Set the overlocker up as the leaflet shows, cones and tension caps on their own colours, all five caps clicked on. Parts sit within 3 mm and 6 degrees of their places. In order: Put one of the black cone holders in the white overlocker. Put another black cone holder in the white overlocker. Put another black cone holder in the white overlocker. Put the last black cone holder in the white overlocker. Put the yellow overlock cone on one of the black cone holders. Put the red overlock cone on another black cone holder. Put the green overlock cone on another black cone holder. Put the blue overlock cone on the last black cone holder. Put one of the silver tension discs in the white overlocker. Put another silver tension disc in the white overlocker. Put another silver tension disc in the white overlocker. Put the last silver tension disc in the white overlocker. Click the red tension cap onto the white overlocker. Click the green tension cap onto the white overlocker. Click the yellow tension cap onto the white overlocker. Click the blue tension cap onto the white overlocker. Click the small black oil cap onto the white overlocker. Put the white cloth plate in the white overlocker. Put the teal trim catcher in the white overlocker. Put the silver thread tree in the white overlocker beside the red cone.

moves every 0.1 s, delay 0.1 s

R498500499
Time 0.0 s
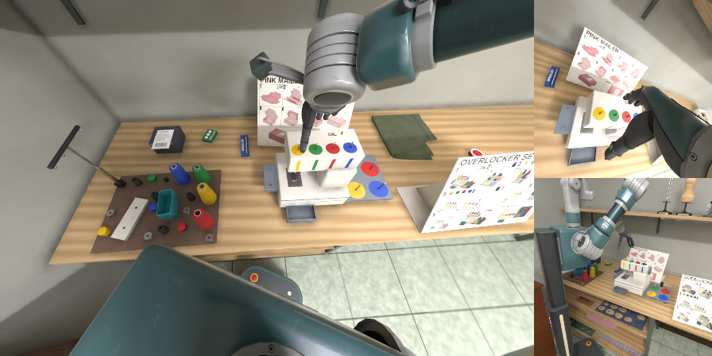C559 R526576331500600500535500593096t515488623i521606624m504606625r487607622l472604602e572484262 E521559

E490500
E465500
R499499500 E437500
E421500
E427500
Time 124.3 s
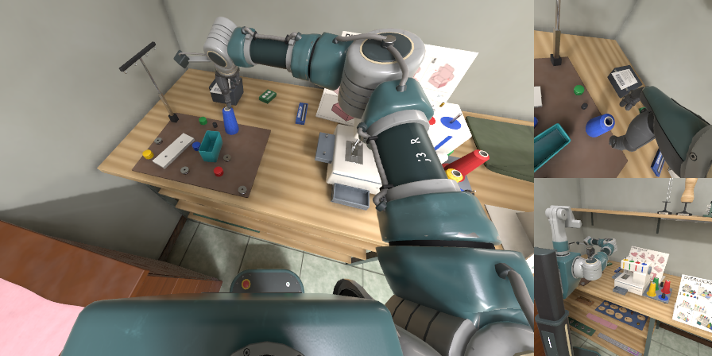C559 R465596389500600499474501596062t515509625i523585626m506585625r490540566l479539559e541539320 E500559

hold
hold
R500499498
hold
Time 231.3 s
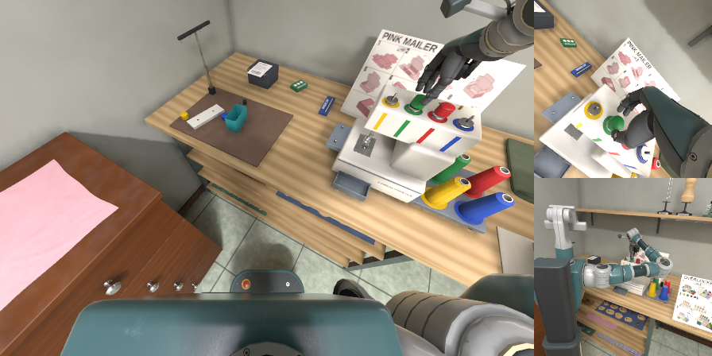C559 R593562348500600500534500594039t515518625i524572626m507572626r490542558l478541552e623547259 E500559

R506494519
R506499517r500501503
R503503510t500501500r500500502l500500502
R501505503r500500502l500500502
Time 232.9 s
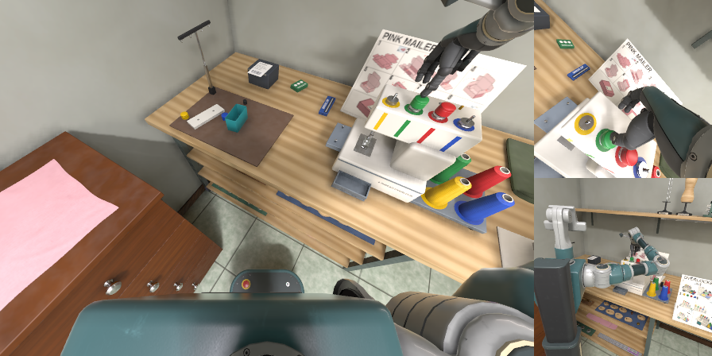C559 R596562355499600498535502594049t516514625i524578626m507578625r490541566l479539559e621547264 E500559

R492493482t500501500
R491499479
R493503482
R495503489
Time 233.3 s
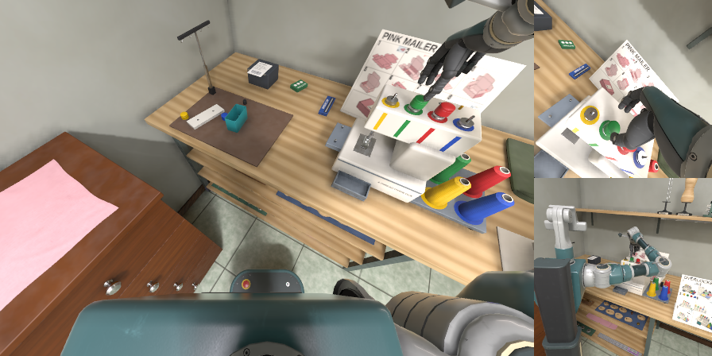C559 R593561349500600500534500594049t515514625i524578626m507578625r490541566l479539559e622547261 E500559

hold
hold
hold
R499506499t500505500i500494500m500495501
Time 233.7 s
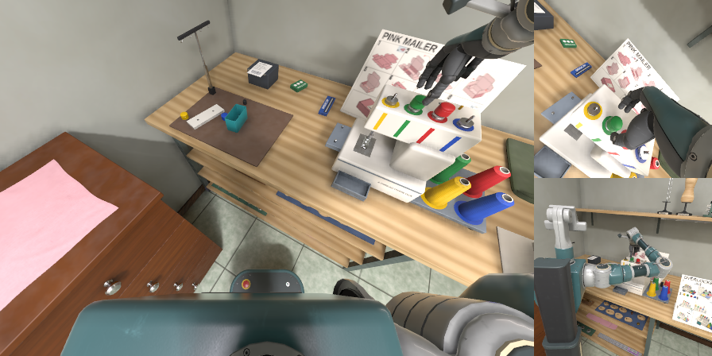C559 R593562348500600500534500594049t515515625i524578626m507578625r490541566l479539559e623547259 E500559

R499512499
R499513499t500506500i500494500m500495500
R499509499t500505500i500494500m500494500
R499505499t500506500i500494500m500494500
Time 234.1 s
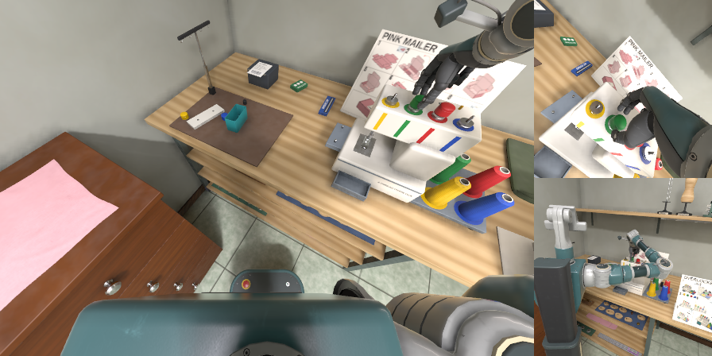C559 R593566348500600500534500594039t515519625i524572626m507573626r490541566l479539559e623548258 E500559

Rt500506500i500494500m500494500
Rt500506500i500494500m500494500
Rt500501500i500494500m500494500
Rt500500499i500494500m500494500
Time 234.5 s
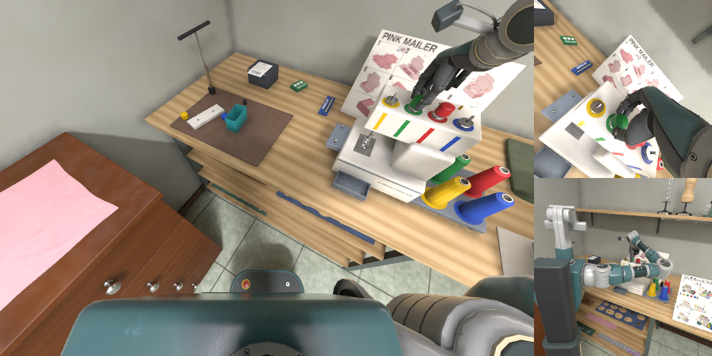C559 R593567348500600500534500594026t515524625i524564626m507566626r490541566l479539559e623548257 E500559

Rt500506498i499498499m500498499
R498498498t500512498i499498499m500498499r500500499l500500499
R498496498t501517497i499497499m499497498r500500497l501500497
R499495499i499494498m499494497
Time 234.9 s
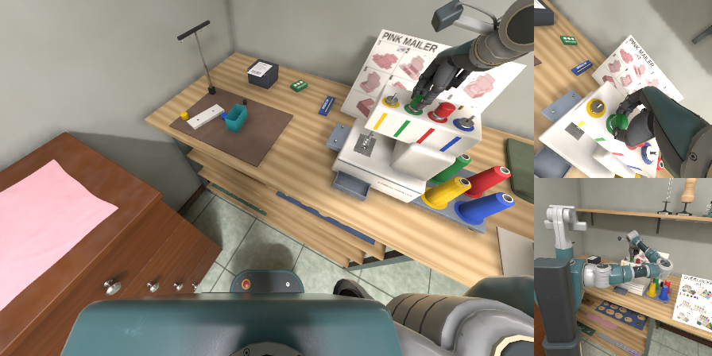C559 R592567347500600500534500594024t515525625i524563626m507565626r490541565l478539559e623548257 E500559

R499494500r500500497
Rr500500497l501500498
Rt501515496l501500498
Rr500500497l500500498
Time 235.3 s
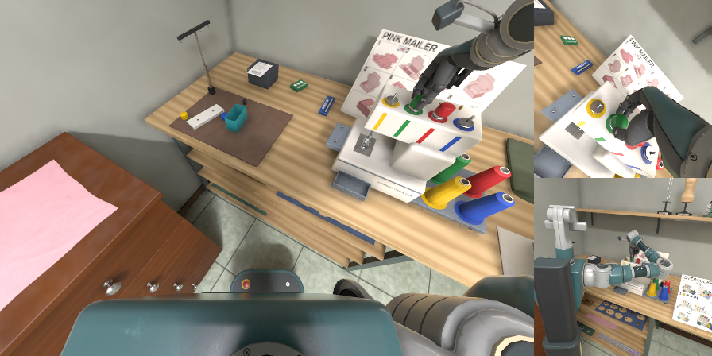C559 R592567347500600499534501594024t515525625i524562625m506564626r490540561l479539556e623548258 E500559

R499495499l500500498
Rr500501497l500500498
hold
Rt500511497i499496498m500495498l500501499
R499498499t500504499i500498499m500498499r500500501l500500501
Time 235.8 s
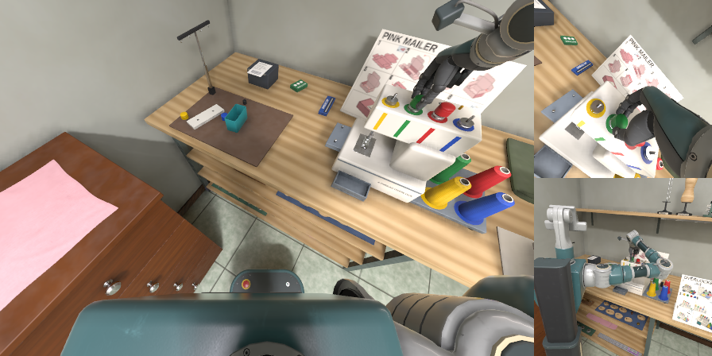C559 R592567347500600499534501594024t515525625i524562626m506564626r490541558l479539553e623548257 E500559

R499500499t500499500i500501500m500501500r500499501
Rt500499500m500502500r500499501
R498497499t500499500i500502500m500502500
R497486501t500498500i500503500m500502500e498495505
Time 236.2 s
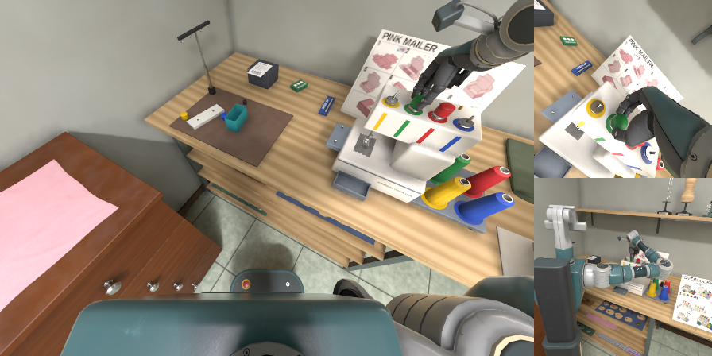C559 R593567348500600500535500594027t515523625i524564626m506566626r490540559l479539554e623548257 E500559

R493476504t500495500i500507500m500505500r500500501l500500501e496492513
R479476512t500491499i500512500m500510500r500500502l500500502e491491527
R465483522500501500500i500512500m500511500e486491538
R457497529t500496500r500500502l500500502
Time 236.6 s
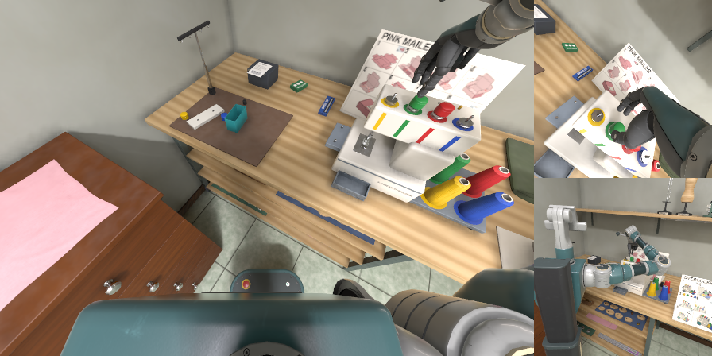C559 R587558352500600500535500594042t515516625i524573625m506574626r491540560l478539555e621545264 E500559

R456511530t500499500r500500502
R457522529l500500502
R459526528500501500500r500500502
R460529528r500500502l501500502
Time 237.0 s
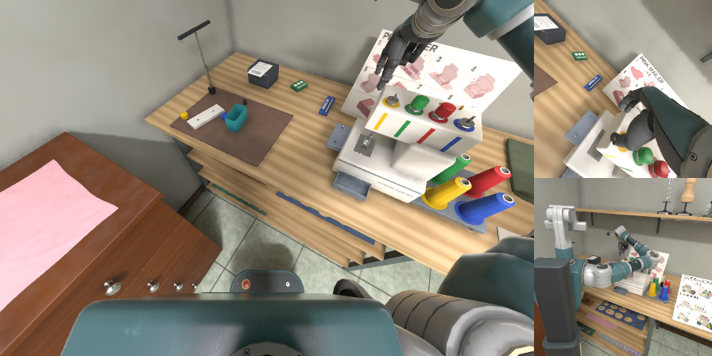C559 R570564364500600500535500593050t515514624i524579625m506579626r491540562l478539557e613544280 E500559

R461531527501501500500
R461533526r500500502l500500502
R461533525l500500501
R462531524500501500500l500500501e473509527
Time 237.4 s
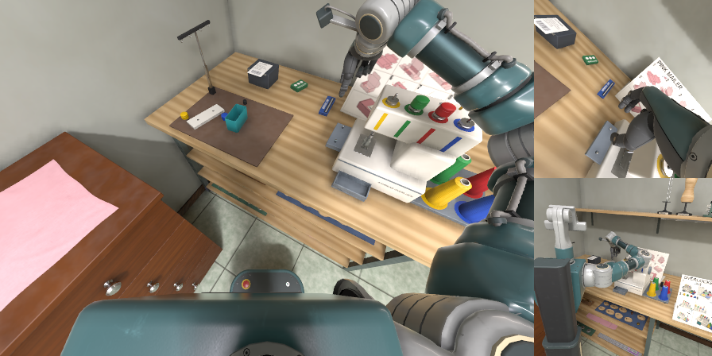C559 R556575374500600500537500593050t515514624i524579625m506579626r491540564l479539559e603548294 E500559

R464528522500502500500e472507525
R468524520501502500500
R472522518501502500500
R477517515
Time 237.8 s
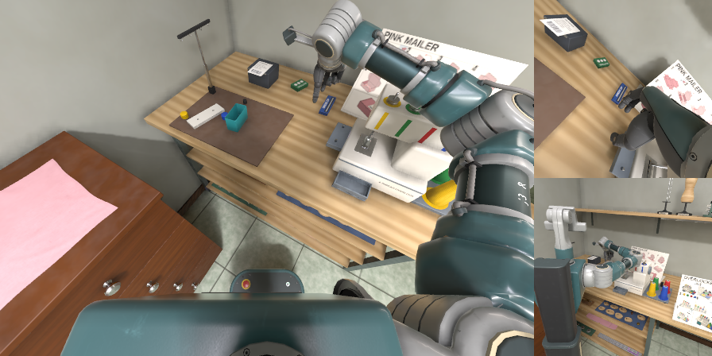C559 R541587384500600499539500592050t515514624i524579625m506579626r491540565l479539560e592551304 E500559

R481515511
R486510508501501500500
R490507505
R494503502
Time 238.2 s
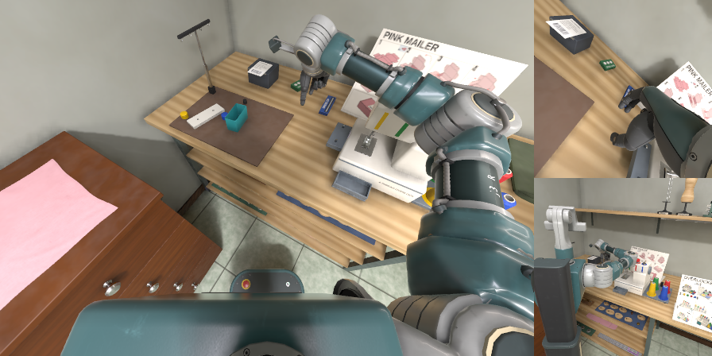C559 R533594390500600500540500592050t515514624i524579625m506579626r491540565l479539560e584554309 E500559

hold
hold
B500500501
B503501508
B507502521
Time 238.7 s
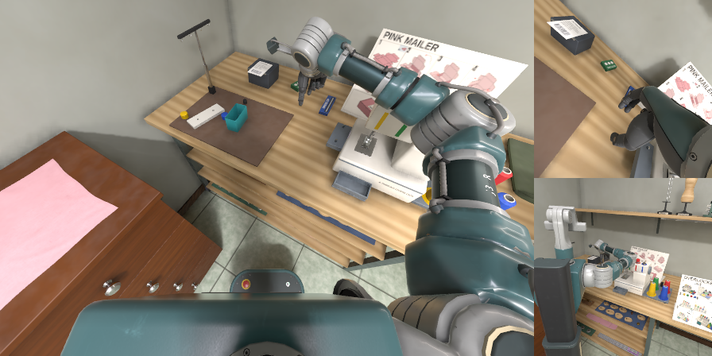C559 R532595390500600500540500591050t515514624i524579625m506579626r491540565l479539560e583555310 E500559

B512504536
B517506550
R498500500 B521508561
B523509569
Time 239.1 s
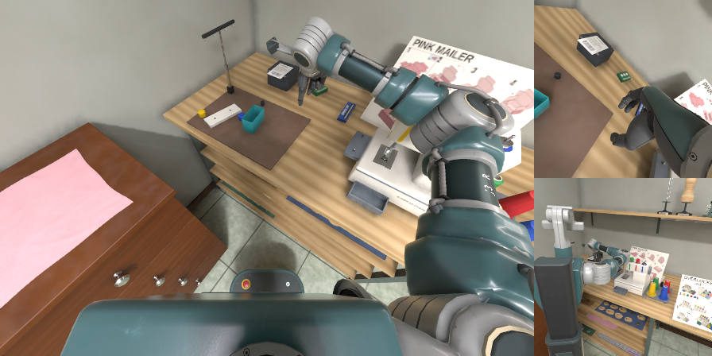C559 R532595391500600500540500592050t515514624i524579625m506579626r491540565l479539560e584555307 E500559

B524510574
B525510576
B525509574
B523508568
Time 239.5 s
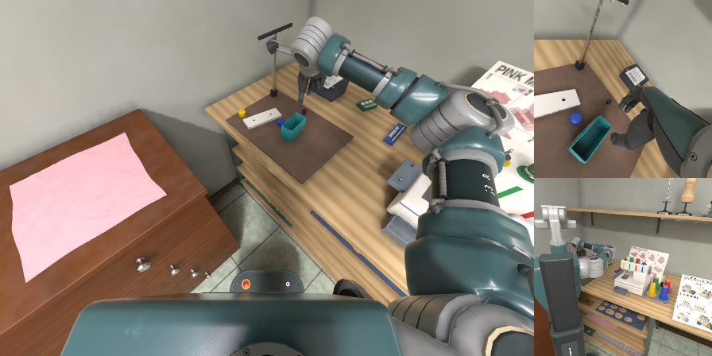C559 R532595390500600500540500592050t515514624i524579625m506579626r491540565l479539560e585555306 E500559

B520507559
B516506549
B511505536
B506503521
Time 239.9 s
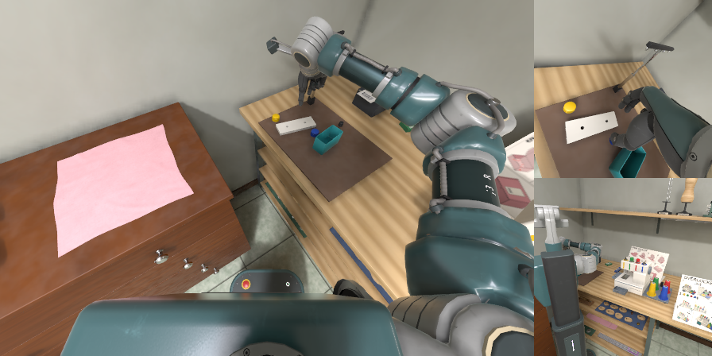C559 R532595390500600500540500592050t515514624i524579625m506579626r491540565l479539560e584555307 E500559

hold
R500499498500500500500
hold
hold
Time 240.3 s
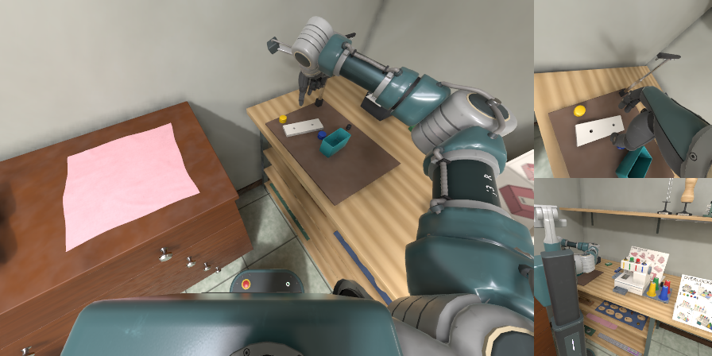C559 R532595390500600500540500591050t515514624i524579625m506579626r491540565l479539560e583555310 E500559

hold
hold
hold
hold
R493506505
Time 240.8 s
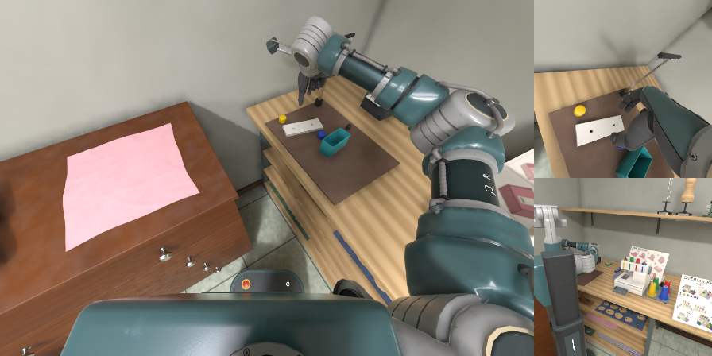C559 R532595390500600500540500592050t515514624i524579625m506579626r491540565l479539560e583555310 E500559

R485514513
R476524519
R473529521500501500500
R475532518
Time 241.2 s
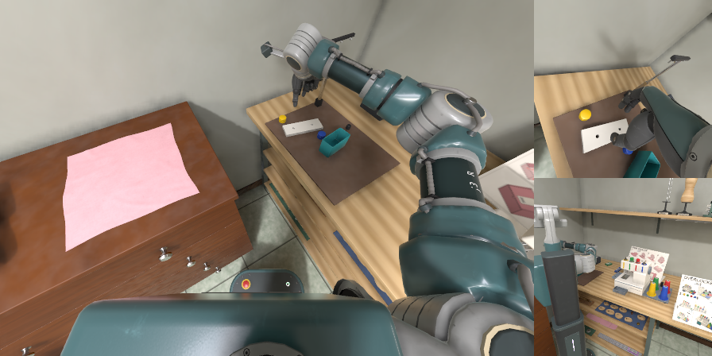C559 R528599394500600500540500592050t515514624i524579625m506579626r491540565l479539560e576557313 E500559

R479531514
R485529508
R491524504
R496518502500501500500e491507501
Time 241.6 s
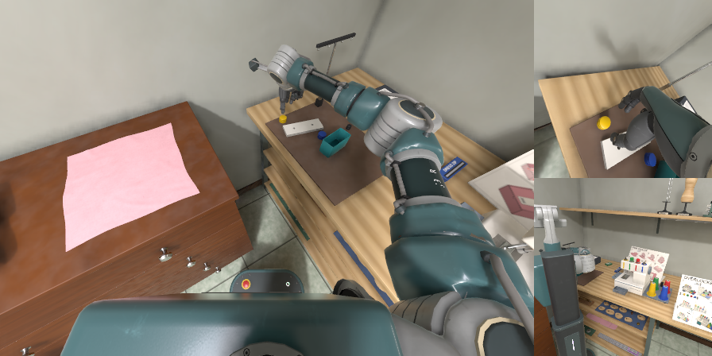C559 R519612401500600499541500591050t515514624i524579625m506579626r491540565l479539560e565563316 E500559

R498513500e494504501
Re497503500
R499502498
R499499499
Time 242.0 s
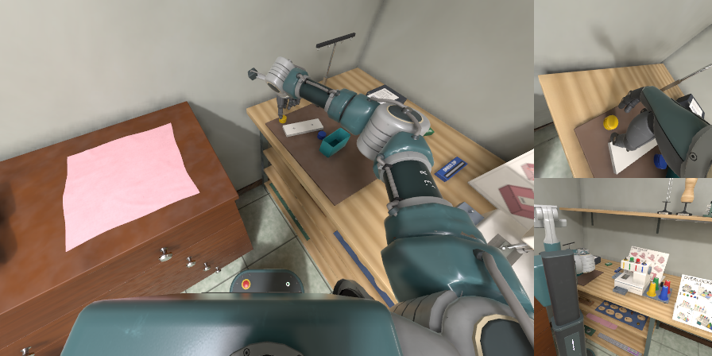C559 R517620402500600499542501591050t515514624i524579625m506579626r491540565l479539560e562566316 E500559

hold
R499500499t500503500i500497500m500496500
R498507501t500505500i500495500m500494500
R498514502t500505500i500495500
R498517501t500505500i500495500m500494500
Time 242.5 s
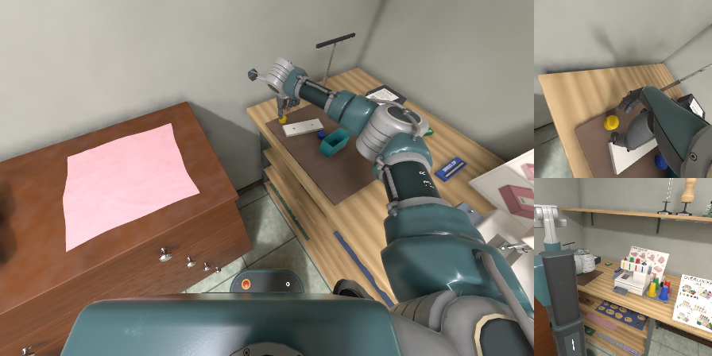C559 R517620402500600499542500591047t515515624i524577625m506577626r491540565l479539560e562566317 E500559

R499514500501500500500t500504500i500495500m500494500
R499510499t500504500i500495500m500494500
R500506499t500504500i500495500m500494500
R500503499t500504500i500494500m500494500
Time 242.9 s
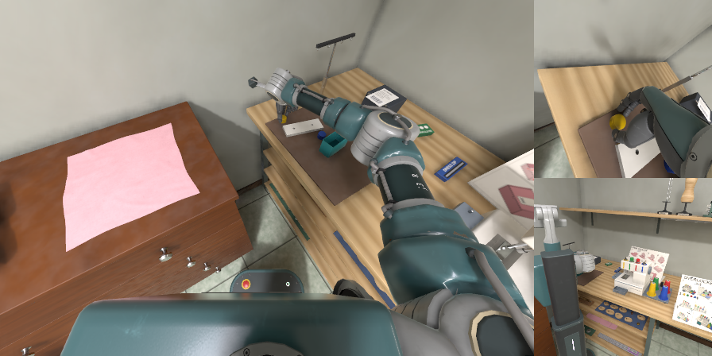C559 R517627403500600500542500591033t515522624i524570625m506568626r491540565l479539560e561570316 E500559

R499501499t500505500i500494500m500494500
Rt500499500i500494500m500499499
Rt500503499i499499499m500497498
Rt501509498i499498499m500496498r500500499l500500499
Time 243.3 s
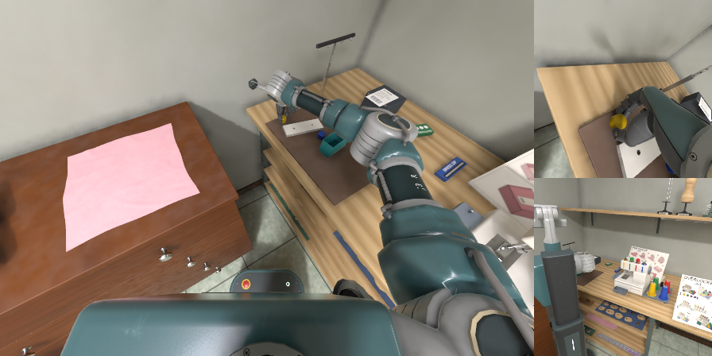C559 R517628403500600500542500591026t515523625i524564626m506564626r491540565l479539560e560570316 E500559

Rt501515497i499496498m500494498r500500497l501500497
Rt501511498i499496499m500495499
Rr500500497l501501497
Rr499500497l501500497
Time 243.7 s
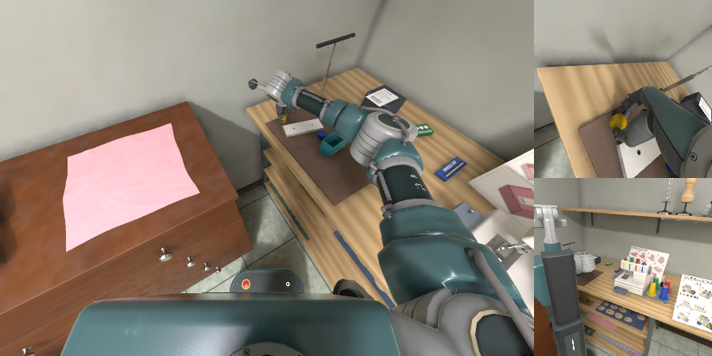C559 R517628403500600500542500591025t515525624i524564625m506564625r491540563l479539557e560570316 E500559

hold
Rr500500497l500500498
hold
R500500498t500510498r500501497l500500498
hold
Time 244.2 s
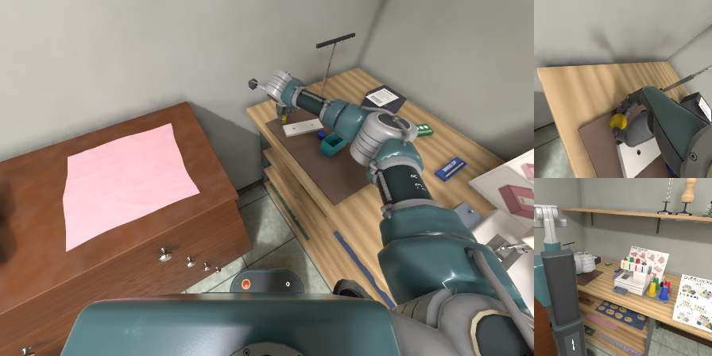C559 R517628403500600500542500591025t515525624i524565625m506564626r490540559l479539554e560570316 E500559

Ri500495499m500494498l500501498
hold
Rr500501499
hold
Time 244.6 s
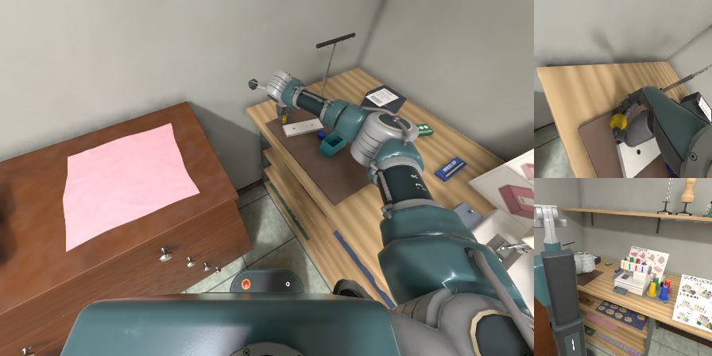C559 R517628403500600500542500591025t515524624i524564625m506564626r490541557l479540552e561570316 E500559

R500495499r500502499l500501499
R500486499
R499475498e503487502
R499469497e505482502
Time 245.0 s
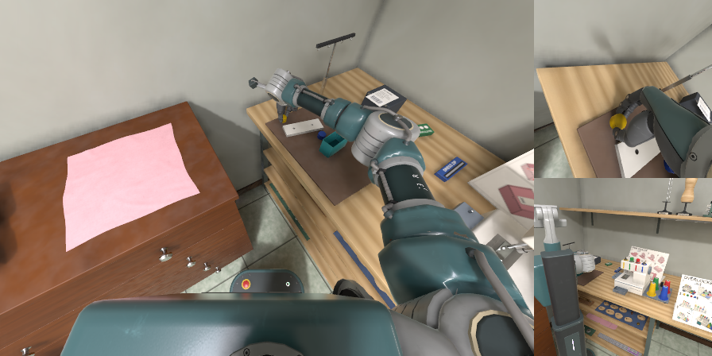C559 R517626403500600500542500591025t515524624i524564625m506564626r490542556l478541551e561569316 E500559

R499469496
R499474496
R500480496
R500485497
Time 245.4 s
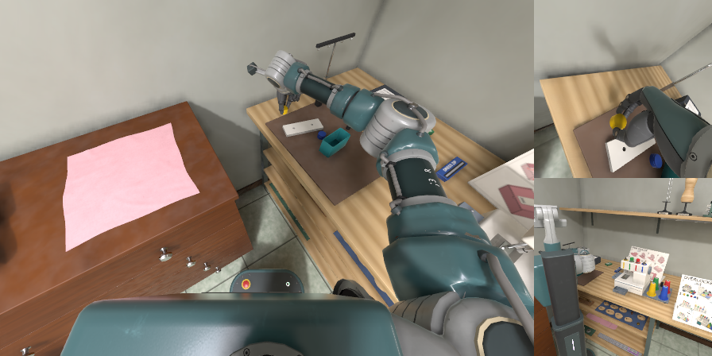C559 R517614402500600500542500591025t515524624i524564625m506564626r490543556l478541551e563563317 E500559

R500491497
hold
R499498499
hold
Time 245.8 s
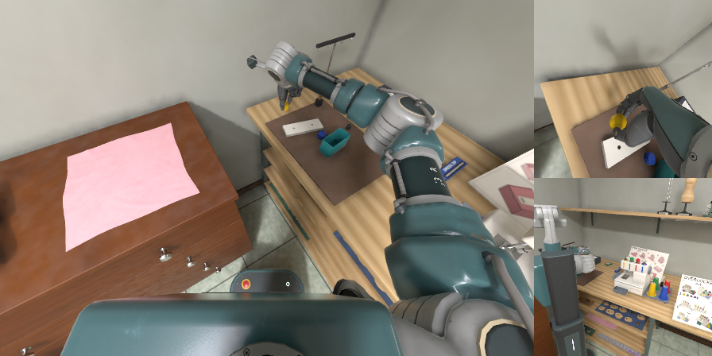C559 R518610401500600500542500591025t515524624i524564625m506564626r490543556l478541551e564561317 E500559

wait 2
B500500499
B500500492
B500500479
B501500464
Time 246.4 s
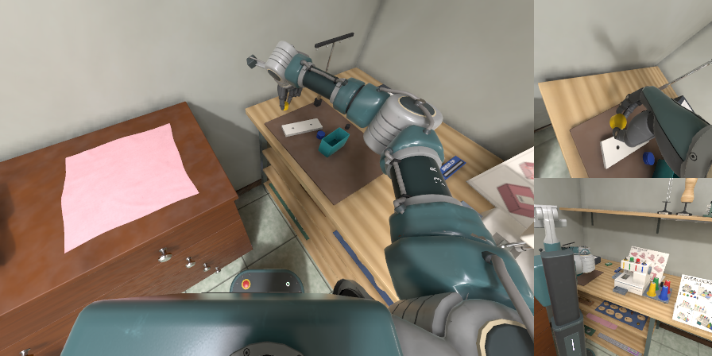C559 R517610401500600500542500591025t515524624i524564625m506564626r490543556l478541551e564561317 E500559

B501500450
Rt501511498 B501500439
B501500431
B502499426
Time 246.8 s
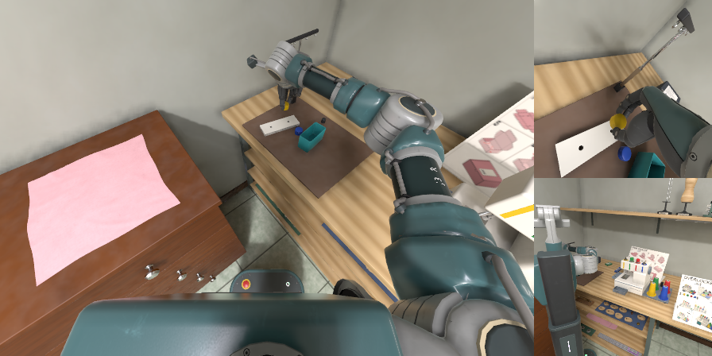C559 R518610401500600500542500591025t515524624i524564625m506564626r490543556l478541551e562561318 E500559

B502499424
B502500426
B501500431
B501500440
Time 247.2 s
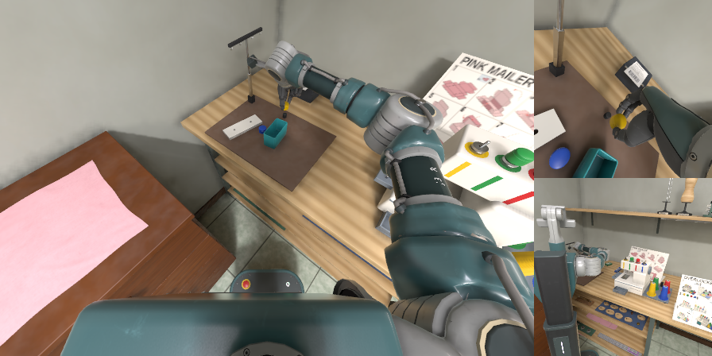C559 R517610401500600500542500591025t515525624i524564625m506564626r490543556l478541551e564561317 E500559

B501500450
B501500463
B501500477
hold
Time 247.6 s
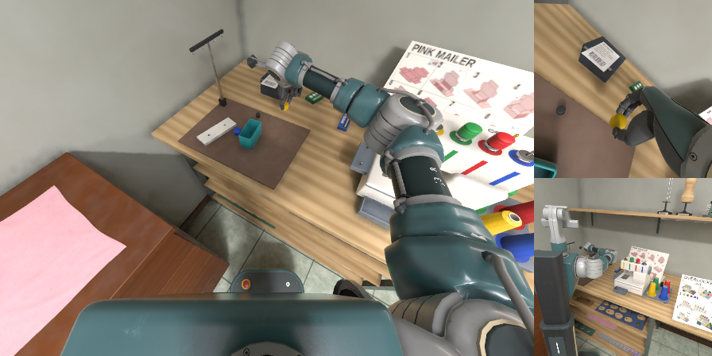C559 R517610401500600500542500591025t515525624i524564625m506564626r490543556l478541551e563561317 E500559

hold
hold
hold
hold
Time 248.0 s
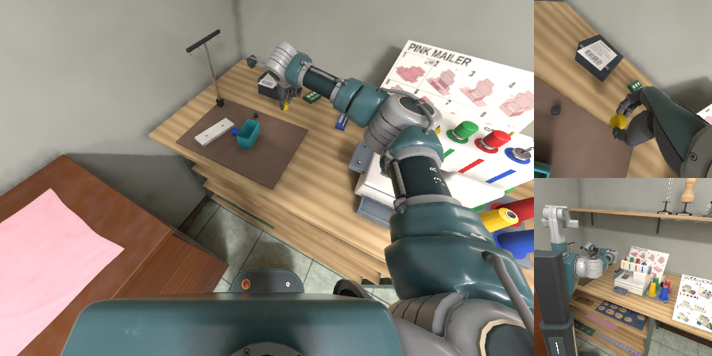C559 R517610401500600500542500591025t515525624i524564625m506564626r490543556l478541551e564561317 E500559

hold
hold
R502488498
R507476497500501500500
R512461496500502500500
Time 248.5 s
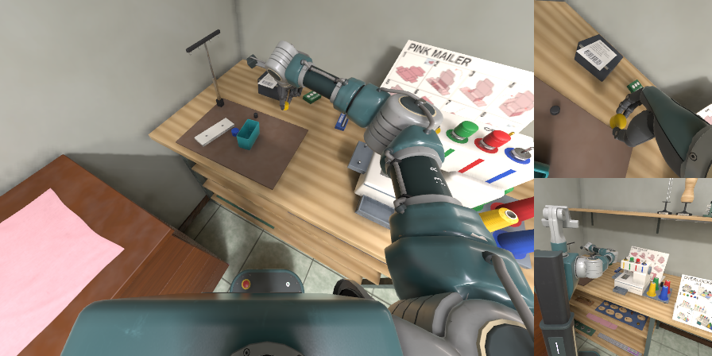C559 R518609401500600500542500591025t515525624i524564625m506564626r490543556l478541551e565560317 E500559

R514453495500502500500
R515447495500502500500e510473498
R516446494500502500500
R518445493500502499500
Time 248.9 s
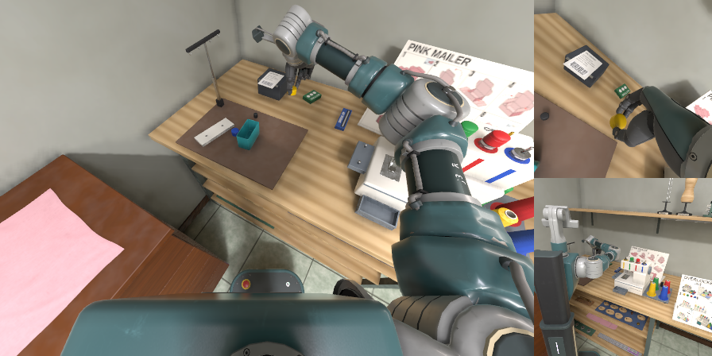C559 R523590400500600500544500590025t515525624i524564625m506564626r490543556l478541551e569552316 E500559

R519446491500502499500
R521448487500502500500
R523451482
R527455477500501500500e522481487
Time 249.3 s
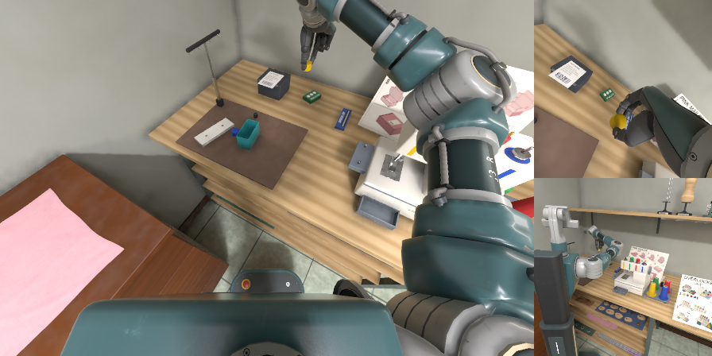C559 R532568397500600500547500588025t515525624i524564625m506564626r490543556l478541551e574542314 E500559

R529459472t502511498e526483484
R531464468e528487482
R532469465e530490479
R533473462t501513497i499494498
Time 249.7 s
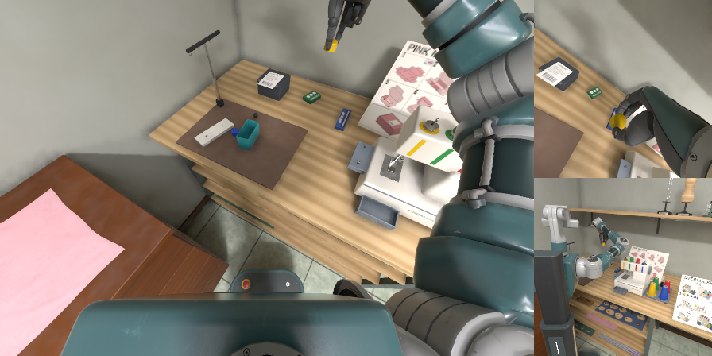C559 R544551386500600501548499588025t516525625i524564625m506564626r490543556l478541551e585535307 E500559

R534477460499499499500t501514496m500493497
R535483458
R536489457e535499465
R536496456e536499459
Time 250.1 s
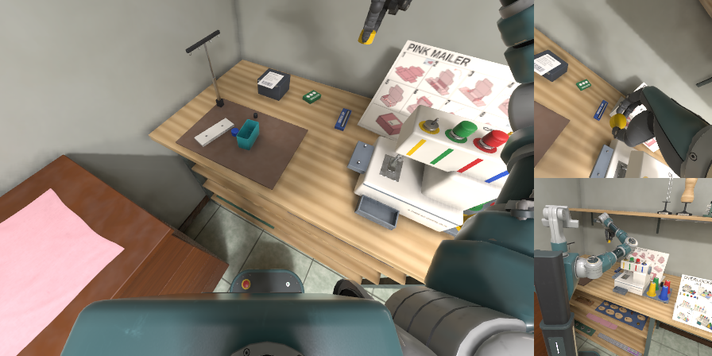C559 R559542370500600500547500588024t516525624i524564625m506564626r490543556l478541551e598534296 E500559

R536502456e535504456
R535509457
R534514459499499500500
R533518461499498500500
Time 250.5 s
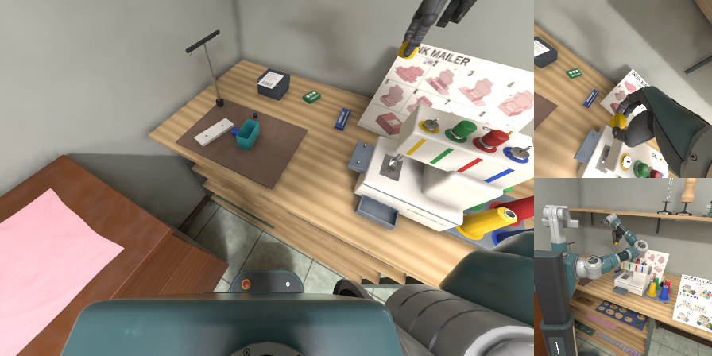C559 R575542353500600500547499588024t516525624i524564625m506564626r490543556l478541551e613535279 E500559

R531519464500498500500
R527519469500498500500
R523518474500498499500
R518517480499498499500
